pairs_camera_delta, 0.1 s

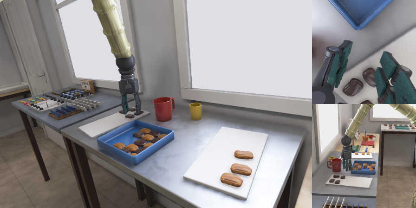R -116 26 958, 9 94 32, -98 2 21, 50. Base. Camera 391, -12 -94 -32

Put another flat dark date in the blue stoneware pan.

position x=+7 y=-10 z=+37 rotation rx=+1.6 ry=+8.9 rz=+1.9 | base forward=+0 left=+0 turn_left=+0.0
